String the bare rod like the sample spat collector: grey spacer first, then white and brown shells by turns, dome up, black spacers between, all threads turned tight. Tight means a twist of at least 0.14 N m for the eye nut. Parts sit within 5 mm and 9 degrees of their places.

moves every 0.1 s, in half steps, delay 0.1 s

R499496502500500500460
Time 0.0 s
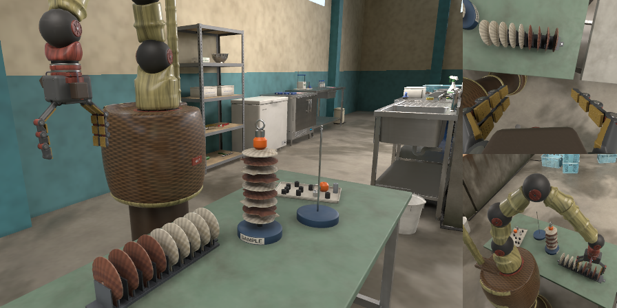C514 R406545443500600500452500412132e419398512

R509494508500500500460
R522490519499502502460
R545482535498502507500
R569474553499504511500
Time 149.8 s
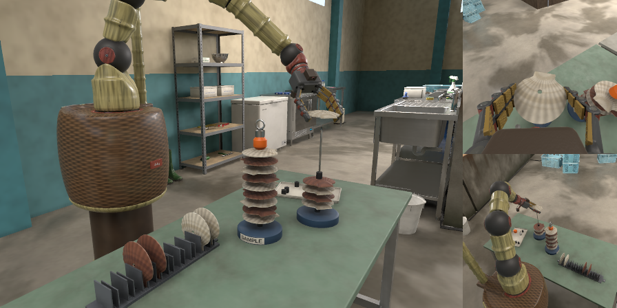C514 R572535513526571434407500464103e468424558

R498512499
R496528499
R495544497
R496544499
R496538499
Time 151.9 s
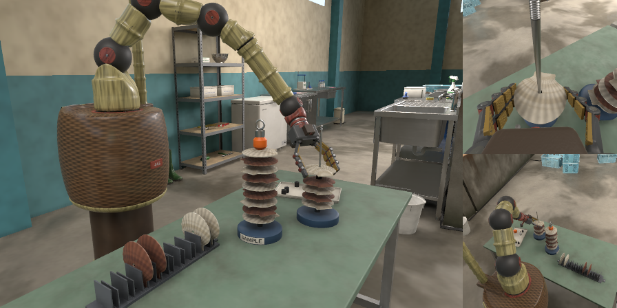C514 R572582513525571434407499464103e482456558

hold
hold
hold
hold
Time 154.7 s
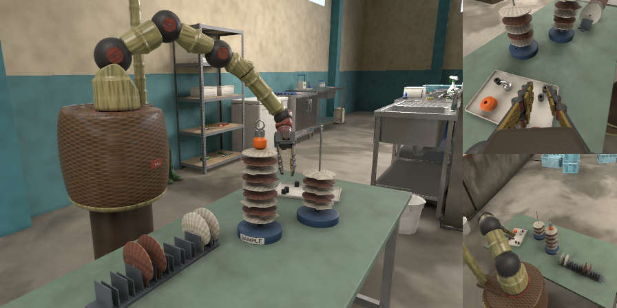C514 R557599581497571429400500504030e485482598

hold
R498494499
R499494498
hold
hold
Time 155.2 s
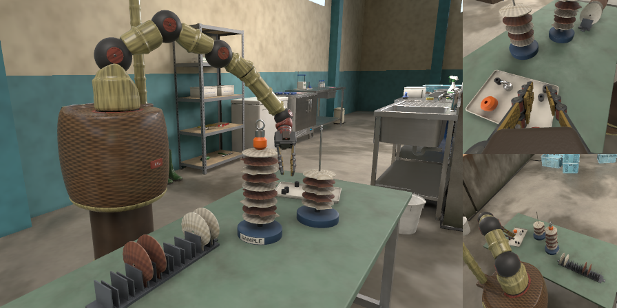C514 R557599581497571429400500504030e485482598

hold
R496512495
R495530489
R491556484
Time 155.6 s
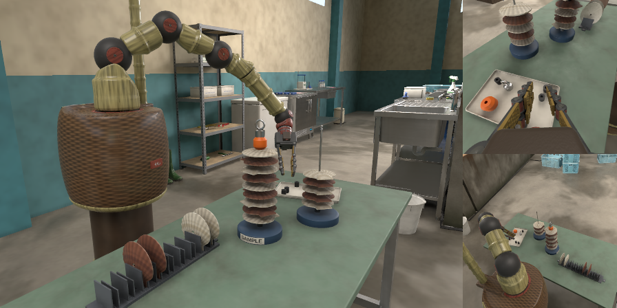C514 R557602580496571429400499505030e486484597

R493566483
R492558488
R496534495
R498512499
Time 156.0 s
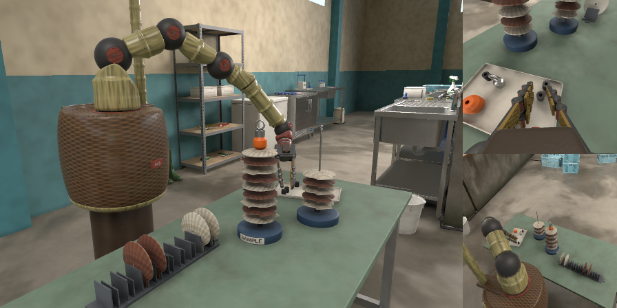C514 R557613578496570429400499505030e487493596

R496502499
hold
R498496499500500500479
R498496499
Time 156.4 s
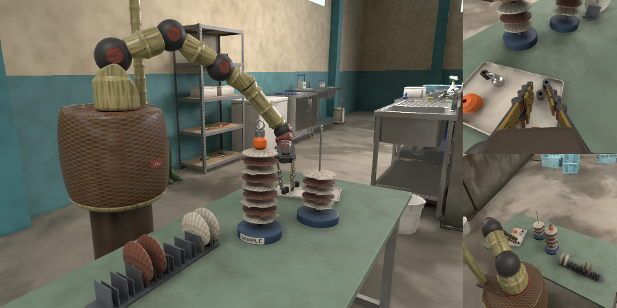C514 R557614578496571429400500504030e487495597

hold
hold
hold
hold
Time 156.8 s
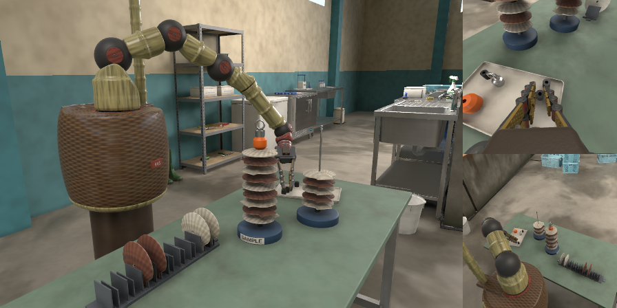C514 R557615578496570429400499505018e487495596

hold
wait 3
R498478499
R498456499
R499422496500498500500
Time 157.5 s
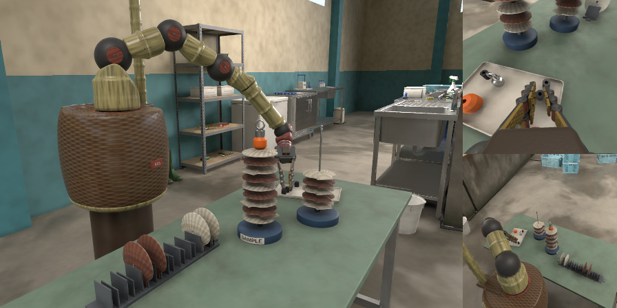C514 R557614578496570429400499505018e487494596

R499400488500498500500
R504386472500494500500
R507388452501490502500
R509392437501488502500
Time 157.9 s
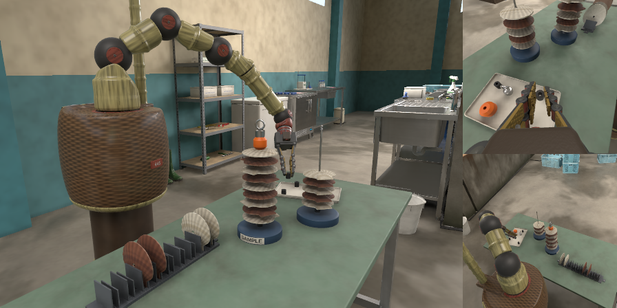C514 R557596576499571429400500501018e485476595

R513396432500486500500
R513398430498486501500
R513400430498484501500
R513400430498484501500
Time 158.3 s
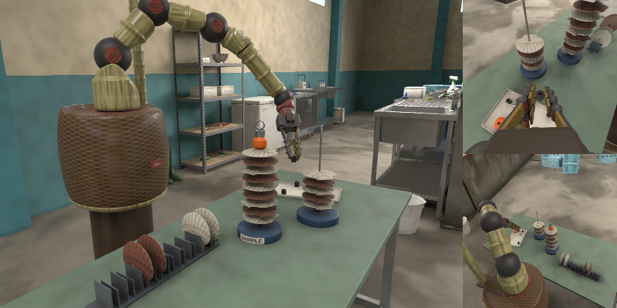C514 R560575562506571430400499491018e481456586

R513398430498484501500
R513398430498484501500
R513400430500484500500
R513400430500486500500
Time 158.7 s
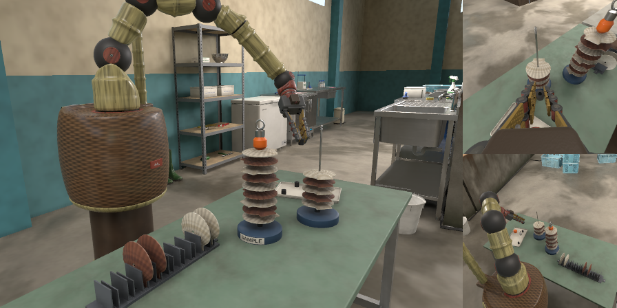C514 R564555548514571431402499479018e475439577

R513398430500486500500
R514406425500486500500
R516418418498486499500
R516446412498490499500
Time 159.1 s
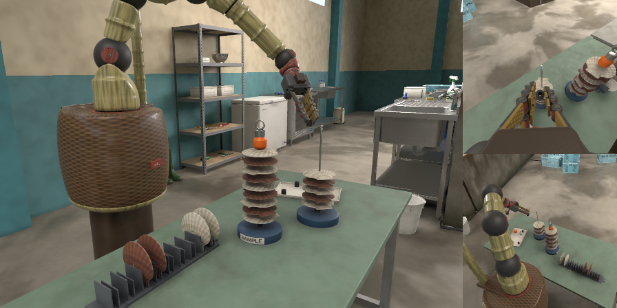C514 R567536533521571433405499469018e467425568

R515476414500494500500
R510498435
R507504458
R501502481
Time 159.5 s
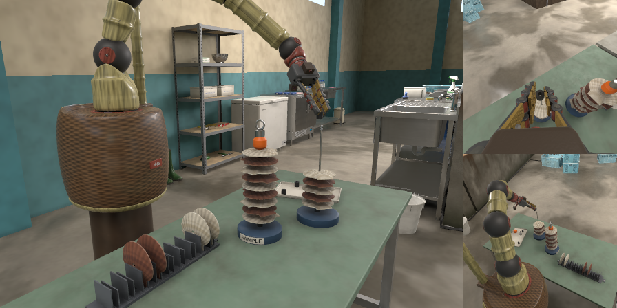C514 R571530517524571434407499464018e466422559

R497498490
hold
hold
hold
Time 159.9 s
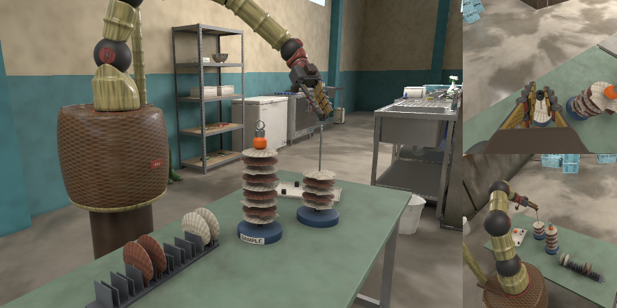C514 R572531514525571434407499464018e466423558

hold
hold
hold
hold
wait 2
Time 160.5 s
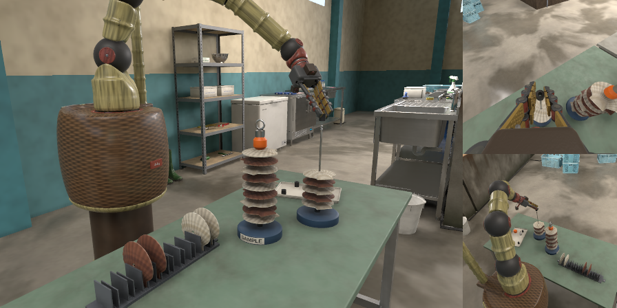C514 R571531514525571434407499464018e466423558

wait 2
R496506499
R496516499
R496522499
R496518499
R496510499
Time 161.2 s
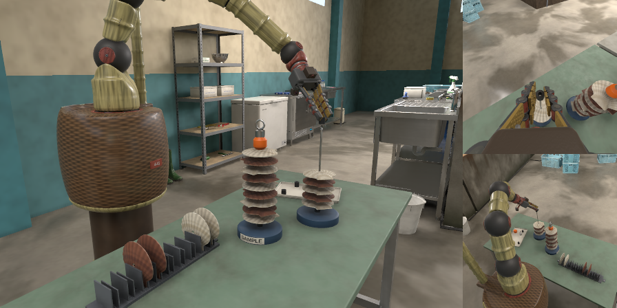C514 R571534514525571434407499464018e467424558

hold
hold
R498510501
R498530501
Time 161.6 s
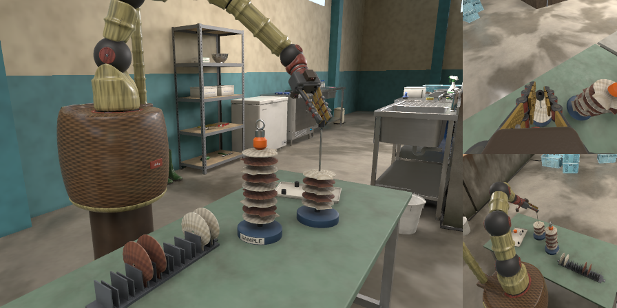C514 R571536514525571434407499464018e468425558

R496562499
R498584499499498498500
R495602497
R496604499
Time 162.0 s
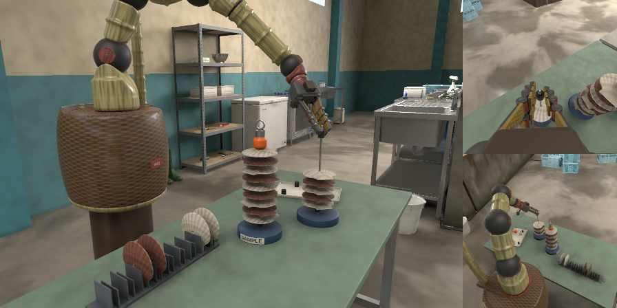C514 R571547514525571434407499464018e472432558

R494594500
R494580500500500500500
R496554499
R496534501500500500512
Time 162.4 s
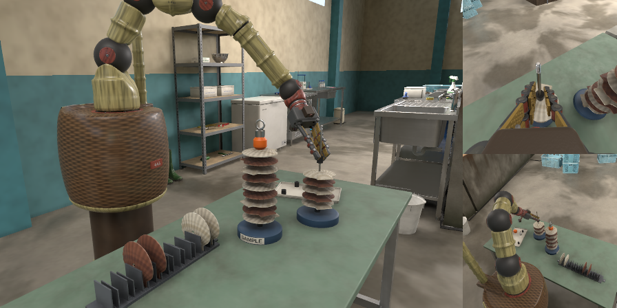C514 R571567514525570433407499464018e478445558

R496512501
hold
hold
hold
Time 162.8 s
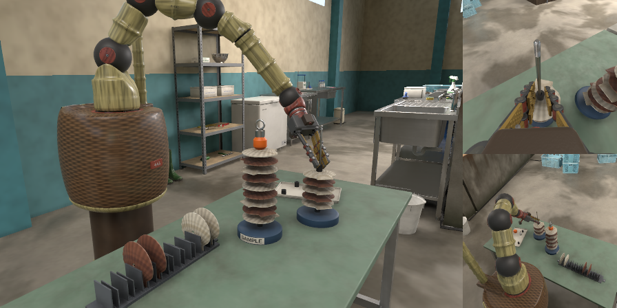C514 R571572514525570433407499464025e479449559

hold
hold
hold
R491488513
R484478530
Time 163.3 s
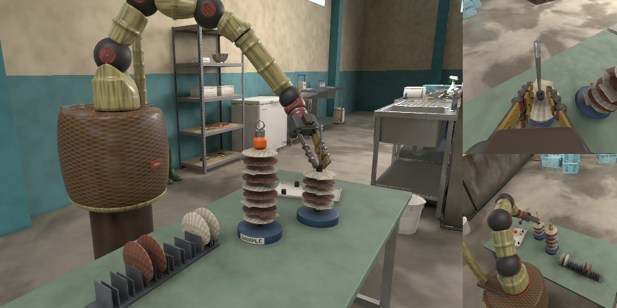C514 R571572514525570433407499464030e479449559

R471464556502500499500
R454458572502502501540
R430462566507508502540
R405482546514514506540
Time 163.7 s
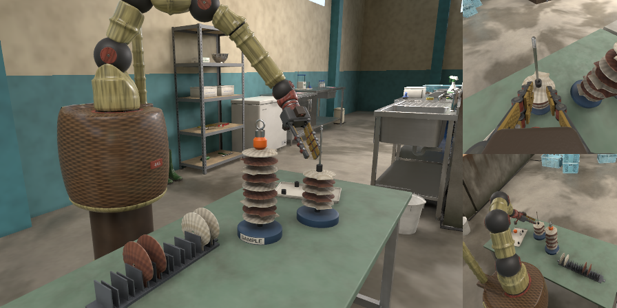C514 R565566526524571434406499465030e474442564

R389498526519518509540
R381506512522522510540
R376510505522522510540
R375510499524522510540
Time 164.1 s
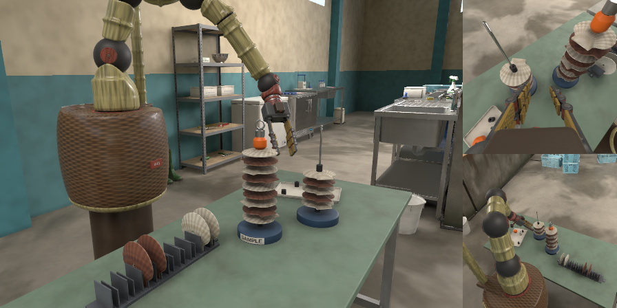C514 R539566531511581443402498478055e463430564

R375512493526522509540
R377510486529522508540
R376512476529522508540
R380512468531520506539
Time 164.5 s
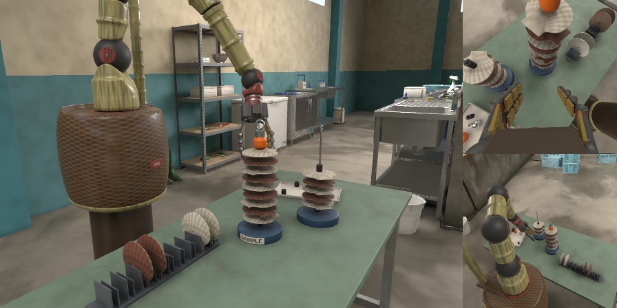C514 R518569529501590456401496489086e456423559

R383514461530520504500
R387512454532520501500
R392512444531520499500
R398512436532518497500
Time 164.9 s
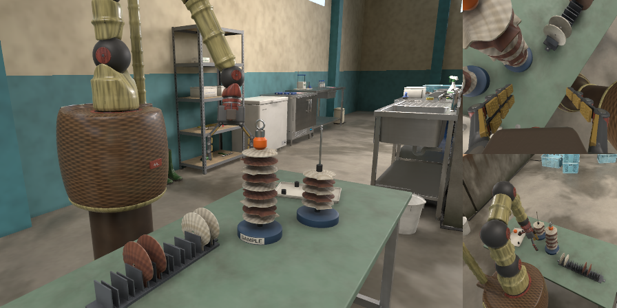C514 R495572521495597477400496502120e447415548

R401514431532518495500
R407514425531518493500
R414514419529516494500
R419512415529516492500
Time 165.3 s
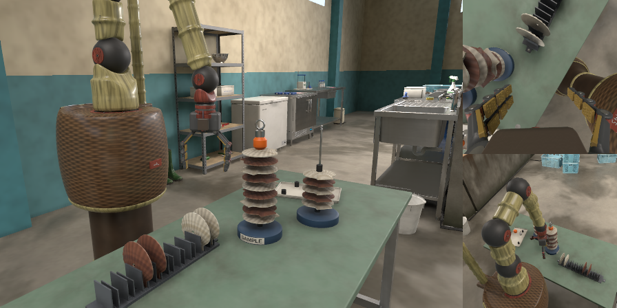C514 R476575506498600500401498514120e441411530

R426512411528516488500
R430512408527516486500
R436512402525514484500
R439512399524514483500
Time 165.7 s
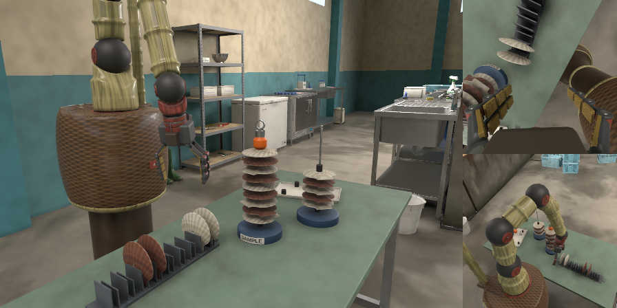C514 R461578487508597521403503525120e430415511

R445512397522516481500
R451512396522518481500
R455510394519516480500
R457510394517516478500
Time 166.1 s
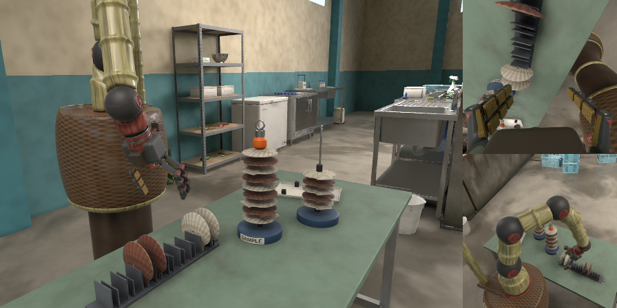C514 R449581462527589537408512538120e415429486

R460510393513518480500
R462510392512518478500
R467510393510518478500
R468508399510516478500
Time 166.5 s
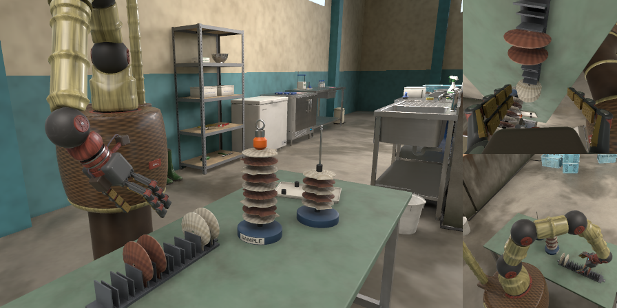C514 R442584442543580541415520549120e406439474

R476506424508512483500
R485502450505510488500
R494500479
R499496496
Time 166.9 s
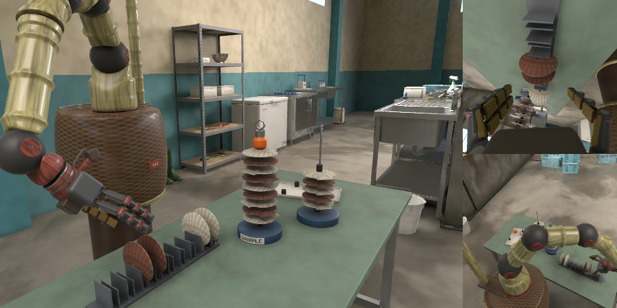C514 R438585427554573542422525557120e398452465

hold
hold
hold
hold
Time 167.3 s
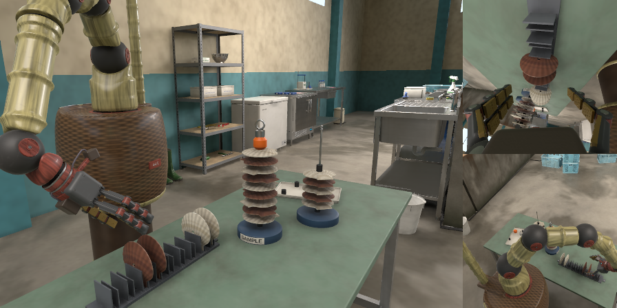C514 R438585427554573541422526557120e397453464

hold
hold
R504496505
hold
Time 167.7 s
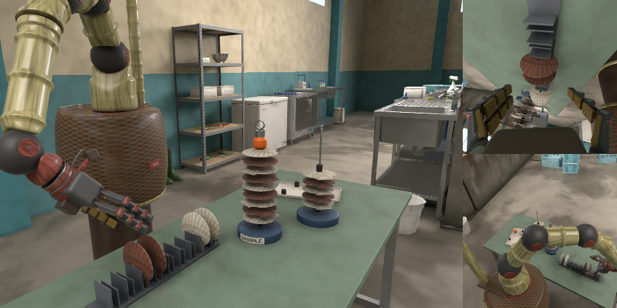C514 R438585427554573541422526557120e397453464

hold
hold
R502510501
R506526498500500500496
R511552495
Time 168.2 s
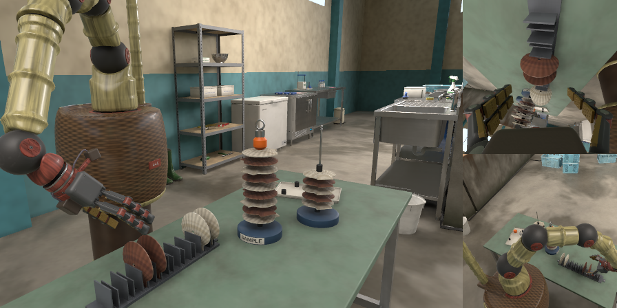C514 R439586427554573541422526557121e398453464

R514572490
R516582489
R516574489
R513552494
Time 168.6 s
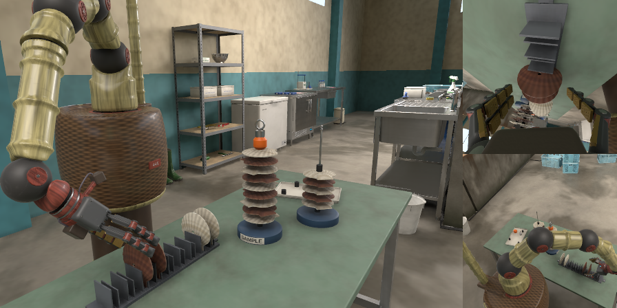C514 R442600425554573542422525557117e399466460

R508532500
R502512499
hold
hold
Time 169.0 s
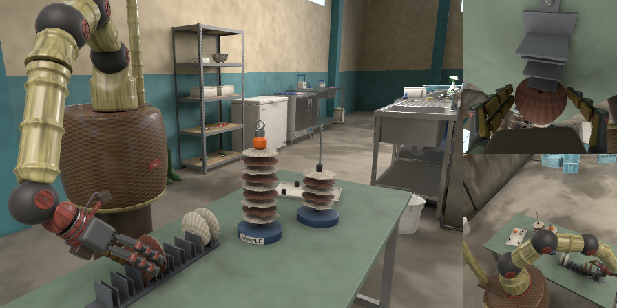C514 R444609424554573542422525557116e401474458

R499496502498500501478
hold
hold
hold
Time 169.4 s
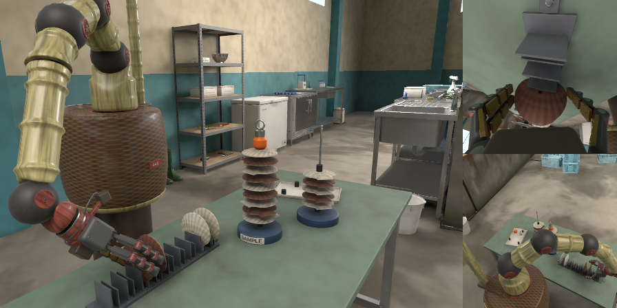C514 R443608424554573541422526557116e401474458

hold
hold
hold
R501496502
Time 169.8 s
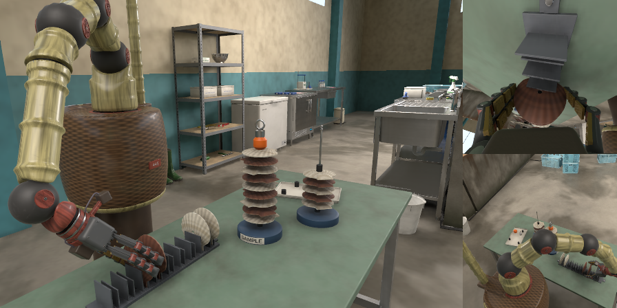C514 R443608424554573541422526557104e401474458

hold
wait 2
R499478502
R499456502
R499422502
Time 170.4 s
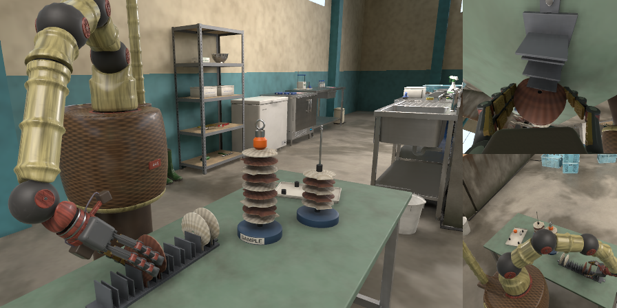C514 R444608424554573541422526557103e401473458

R499396504
R501378502
R502376501
R520380503499496502500
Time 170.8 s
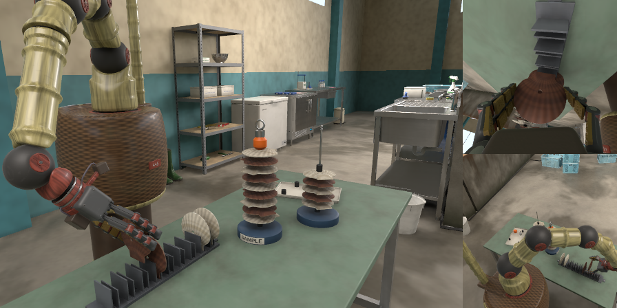C514 R443589424554574540422526557103e400456462

R538388503496492509500
R568406505492486517500
R593430506489484520500e575452535
R609450508486482523500e585468534
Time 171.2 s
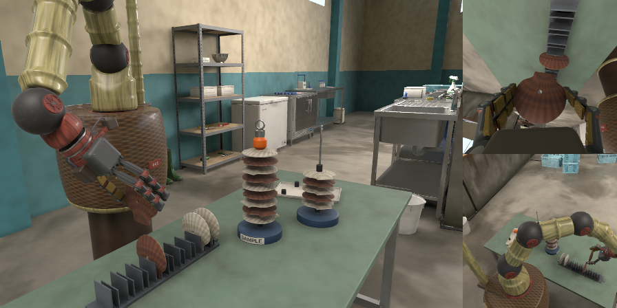C514 R451567424548578540418523553103e406438470

R613460509482480524500e590476536
R614460511478480523500
R611464518477482521500
R612462520475484520500
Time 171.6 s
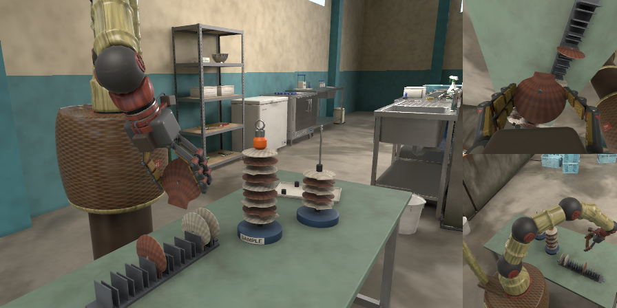C514 R474559425528589535409513539103e424431478

R611464522473482520500
R610466526470482519500
R610464528468482518500
R608464535467482514500
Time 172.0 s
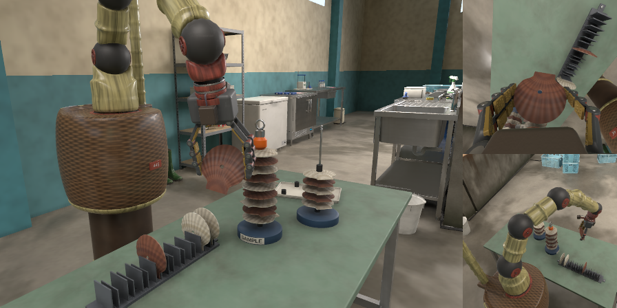C514 R497553430510598519403505525103e440426489

R608464542466482512500
R604466549465482510500
R601466554465482508500
R597466561464482506500
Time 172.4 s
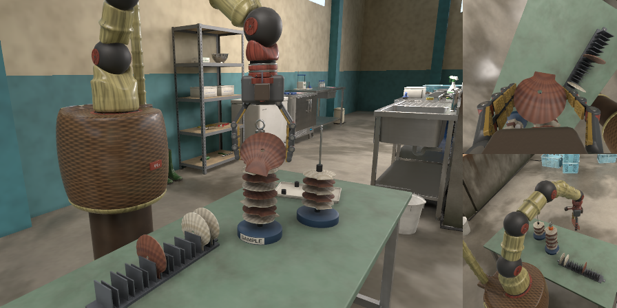C514 R519546438500600496401500512103e452423502

R593466569464480504500
R584470580465480502500
R578472588467480501500
R567476595466480499500
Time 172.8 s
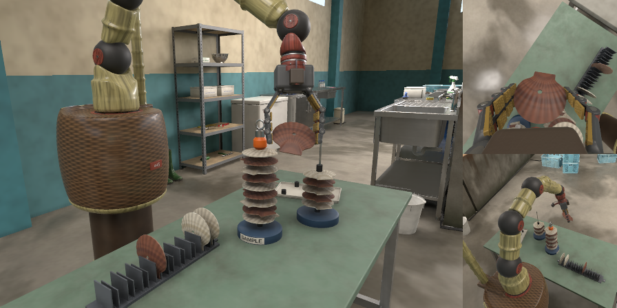C514 R539540451498596471400498499103e460420518

R560476599468478497500
R549480604469476494500
R540480607471476492500
R526486611472478491500
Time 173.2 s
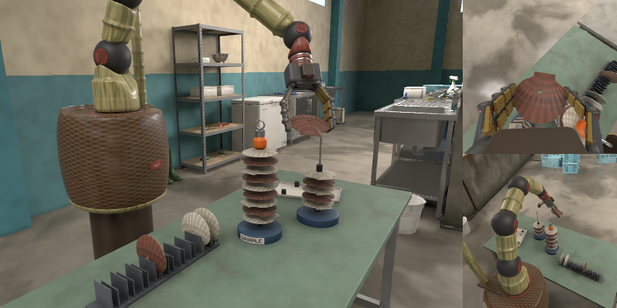C514 R552536472506586450401498484103e463419534

R523488614475478493500
R530492612477480494500
R543494606481482493500
R555500590488488495500
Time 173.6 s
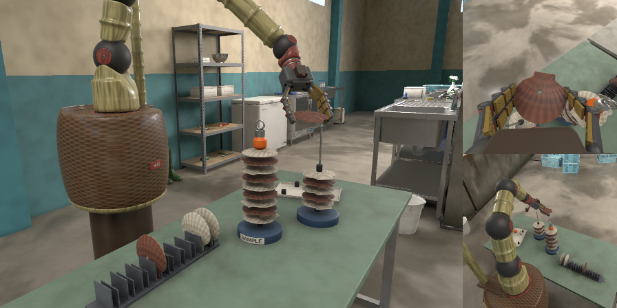C514 R558534496520575437405499470103e461419549

R558502571495494497500
R548502544
R532500524499498498500
R514498513
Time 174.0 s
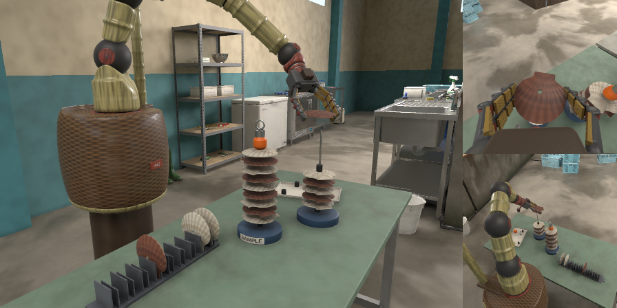C514 R570535512524571433406499465103e467425558

R504494505
R499496502
hold
R498498499501500502500
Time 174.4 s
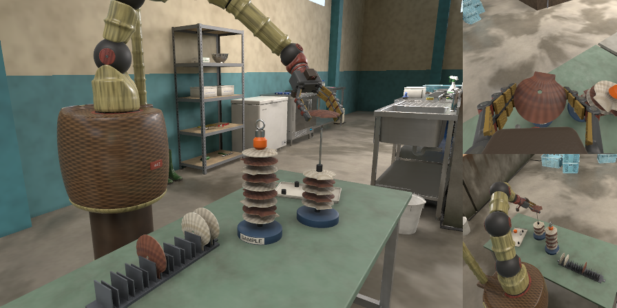C514 R572535513526570434407500464103e468425558

hold
hold
hold
hold
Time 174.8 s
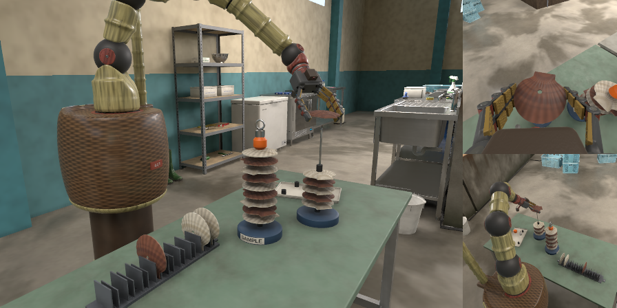C514 R572535513525571434407499464103e468425558

hold
R496496499
R494496495
hold
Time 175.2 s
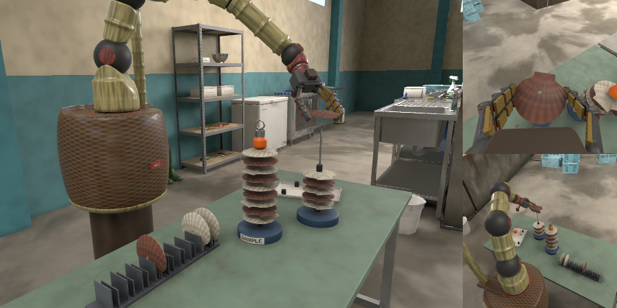C514 R572535513525571434407499464103e468425558

hold
hold
R496512501
R496528499
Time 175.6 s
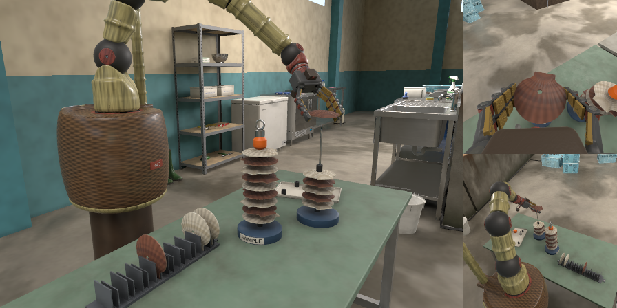C514 R572535513525571434407499464103e468425558

R496544499
R498544499
R496536499
R496522499
